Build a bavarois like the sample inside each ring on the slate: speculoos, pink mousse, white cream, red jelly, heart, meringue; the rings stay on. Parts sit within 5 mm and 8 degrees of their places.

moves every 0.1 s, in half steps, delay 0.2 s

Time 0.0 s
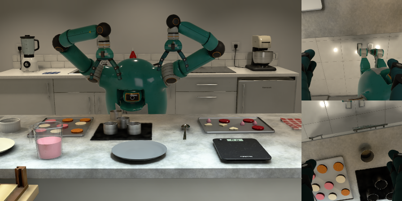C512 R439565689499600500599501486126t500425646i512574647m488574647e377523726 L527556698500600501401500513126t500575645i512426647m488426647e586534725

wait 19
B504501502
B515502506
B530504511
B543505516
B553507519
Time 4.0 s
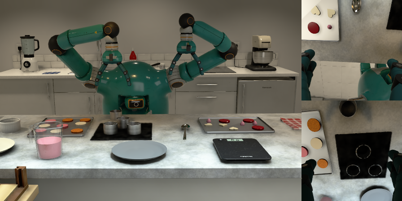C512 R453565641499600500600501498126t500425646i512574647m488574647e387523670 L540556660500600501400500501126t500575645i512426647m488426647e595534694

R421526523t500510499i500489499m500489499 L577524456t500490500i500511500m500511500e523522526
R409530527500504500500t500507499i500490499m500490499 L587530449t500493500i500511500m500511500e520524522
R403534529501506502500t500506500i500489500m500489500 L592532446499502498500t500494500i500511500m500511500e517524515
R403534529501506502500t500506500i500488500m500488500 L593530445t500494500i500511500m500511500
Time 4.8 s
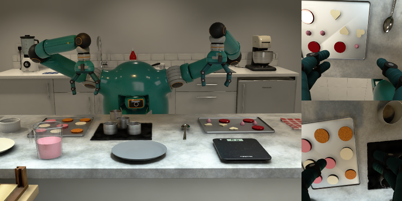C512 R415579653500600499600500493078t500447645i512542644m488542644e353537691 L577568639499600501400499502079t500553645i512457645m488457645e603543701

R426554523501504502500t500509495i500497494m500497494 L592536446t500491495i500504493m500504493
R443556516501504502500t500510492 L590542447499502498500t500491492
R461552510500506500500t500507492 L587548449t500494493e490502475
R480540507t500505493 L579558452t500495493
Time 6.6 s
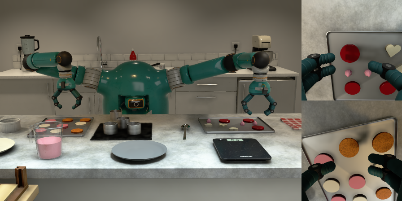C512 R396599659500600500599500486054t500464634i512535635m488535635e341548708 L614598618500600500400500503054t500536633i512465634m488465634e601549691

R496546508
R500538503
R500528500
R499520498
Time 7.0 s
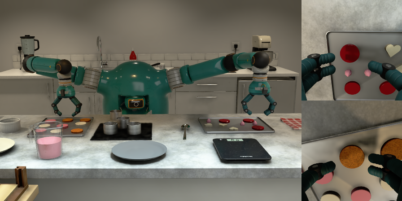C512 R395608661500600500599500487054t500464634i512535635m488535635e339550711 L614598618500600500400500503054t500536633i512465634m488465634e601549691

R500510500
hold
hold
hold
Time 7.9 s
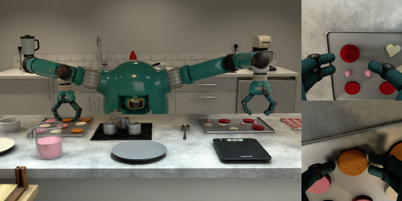C512 R395613661500600500599500486054t500464634i512535635m488535635e339551710 L614598618500600500400500503054t500536633i512465634m488465634e601549691

R500500500
hold
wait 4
R500504500
R500510500
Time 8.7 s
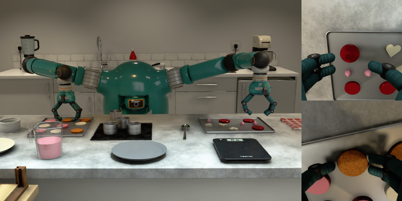C512 R395614661500600500599500487054t500464634i512535635m488535635e339551710 L614598618500600500400500503054t500536633i512465634m488465634e601549691

R501510502499500498500
hold
hold
Rt500503498i500496496m500496496
Rt500505497i500495496m500495496
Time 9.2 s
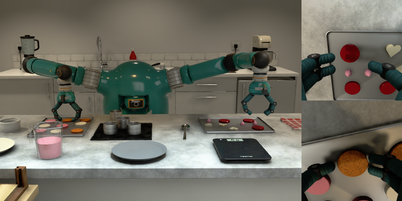C512 R395614661500600499599500486054t500464633i512535634m488535634e339551711 L614598618500600500400500503054t500536633i512465634m488465634e601549691

Ri500495497m500495497
R500504500t500503499i500496499m500496499
Rt500498503i500499500m500499500
Rt500500503
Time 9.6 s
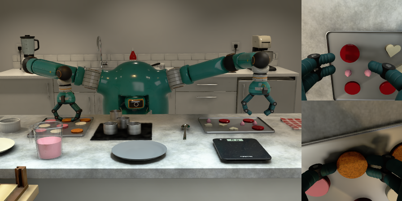C512 R395615661500600500599500486046t500467630i512531631m488531631e339551711 L614598618500600500400500503054t500536633i512465634m488465634e601549691

Rm500499499
Rt500501499i500498499m500498499
Rt500501499
hold
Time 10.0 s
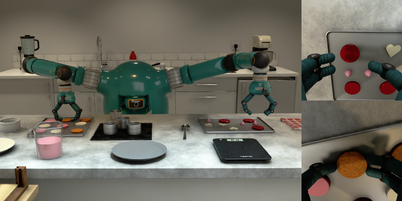C512 R395615661500600500599500486046t500467631i512530631m488530631e339551711 L614597618500600500400500503054t500536633i512465634m488465634e601549691

Ri500498500
R500500500500500500500
R500498500
R500496500
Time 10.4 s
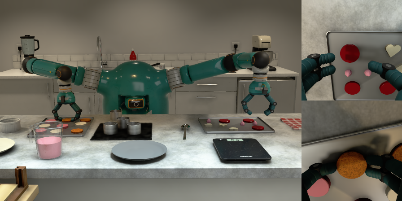C512 R395615661500600500599500486045t500467630i512530631m488530630e339551711 L614598618500600500400500503054t500536633i512465634m488465634e601549691

R500494500
R502480499
R507462495
R524442486t500502500
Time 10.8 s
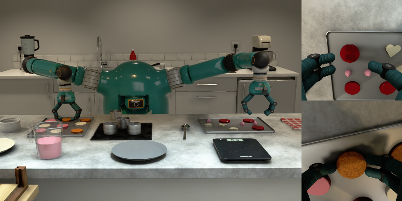C512 R395613661500600500599500486045t500467630i512529631m488529630e339551711 L614597618500600500400500503054t500536633i512465634m488465634e601549691

R544432472
R565444460
R579462450t500502499m500499500
R589480445e560472404
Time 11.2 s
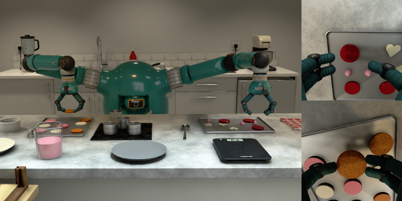C512 R401601656500600499599500486045t500467631i512529631m488529630e342548705 L614597618500600500400500503054t500536633i512465634m488465634e601549691

R592490443e568474409
R592496443e571484414
R591500442e576488420
R591502442e579490428
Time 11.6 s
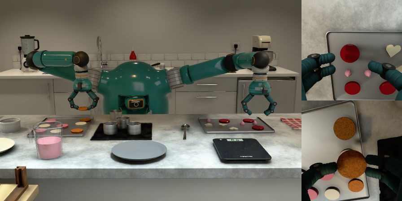C512 R421597644500600500599500486044t500468630i512529631m488529630e354543684 L614598618500600500400500503054t500536633i512465634m488465634e601549691

R591500442e584494434
R590500444e587500439
R590500444e590500447
R592500443e593500455
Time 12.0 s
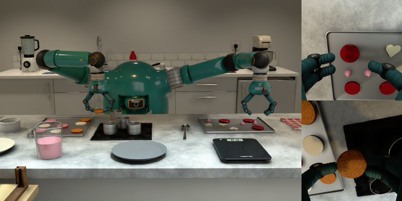C512 R443597630499600500599501486044t500468630i512529631m488529630e377541664 L614598618500600500400500503054t500536633i512465634m488465634e601549691

R589502443e596506460
R588502444e596510467
R584502446e597512474
R571504455e585512482
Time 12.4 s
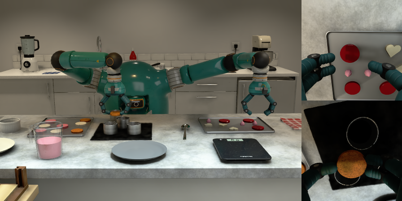C512 R460597619500600500599500486044t500468630i512529631m488529630e393541657 L614598618500600500400500503054t500536633i512465634m488465634e601549691

R557506463e571510490
R538508474
R521508485
R510506493
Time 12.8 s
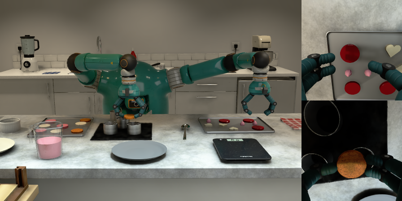C512 R475598610500600500599500486044t500468630i512529631m488529630e412544652 L614597618500600500400500503054t500536633i512465634m488465634e601549691

hold
hold
hold
R502510496
R505518494
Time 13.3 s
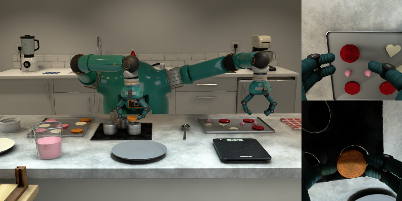C512 R477599608500600499599500486044t500468630i512529631m488529630e416545652 L614598618500600500400500503054t500536633i512465634m488465634e601549691

R505520494
R503516498
hold
R500502500
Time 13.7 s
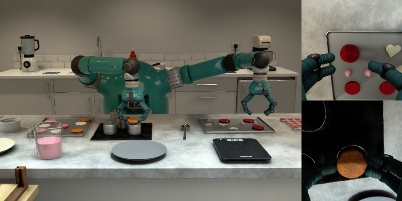C512 R478602607500600499599500486044t500468630i512529631m488529630e417547651 L614598618500600500400500503054t500536633i512465634m488465634e601549691

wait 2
Rt500501500
R498498501t500501500i500499500
R498494501t500499501i500501500m500501500
R499490498t500498503i500502500m500503500
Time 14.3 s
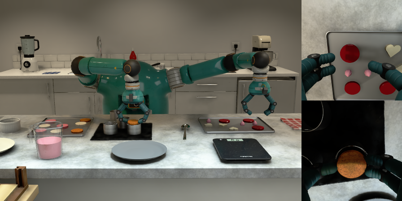C512 R478603607500600499599500486044t500468630i512529631m488529630e417547651 L614598618500600500400500503054t500536633i512465634m488465634e601549691

R499488498t500497504i500504502m500504502
R498486501t500498502i500505504m500505504
R487482502t500499500
R471480503502504499500
